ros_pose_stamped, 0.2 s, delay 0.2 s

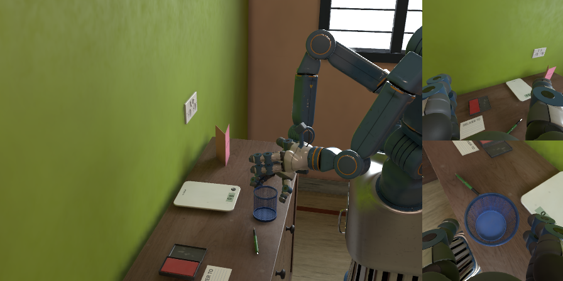R 436 9 896, 39 57 -73, 83 -56 0, 101, tips 0 -63 116, 15 61 118, -15 61 118. L 394 302 1191, 94 -32 -14, -32 -95 2, 115, tips 0 72 116, 15 -71 117, -15 -71 117. Camera 227 1443 1790, 25 -86 -44, -96 -26 -3
right_pose: {position: {x: 0.4363, y: 0.0089, z: 0.8964}, orientation: {x: -0.821, y: -0.436, z: -0.328, w: 0.172}}
right_gripper: {position: 0.1015}
right_thumb: {thumb_x: 0.0000, thumb_y: -0.0627, thumb_z: 0.1162}
right_index: {index_x: 0.0153, index_y: 0.0614, index_z: 0.1178}
right_middle: {middle_x: -0.0153, middle_y: 0.0614, middle_z: 0.1178}
left_pose: {position: {x: 0.3943, y: 0.3017, z: 1.1912}, orientation: {x: 0.745, y: -0.116, z: 0.647, w: 0.111}}
left_gripper: {position: 0.1146}
left_thumb: {thumb_x: 0.0000, thumb_y: 0.0720, thumb_z: 0.1156}
left_index: {index_x: 0.0152, index_y: -0.0707, index_z: 0.1173}
left_middle: {middle_x: -0.0152, middle_y: -0.0707, middle_z: 0.1173}

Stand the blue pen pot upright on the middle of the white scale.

right_pose: {position: {x: 0.4462, y: 0.0237, z: 0.8773}, orientation: {x: -0.821, y: -0.435, z: -0.328, w: 0.171}}
right_gripper: {position: 0.0918}
right_thumb: {thumb_x: 0.0000, thumb_y: -0.0595, thumb_z: 0.1162}
right_index: {index_x: 0.0153, index_y: 0.0586, index_z: 0.1177}
right_middle: {middle_x: -0.0153, middle_y: 0.0586, middle_z: 0.1177}
left_pose: {position: {x: 0.3943, y: 0.3014, z: 1.1912}, orientation: {x: 0.745, y: -0.116, z: 0.647, w: 0.111}}
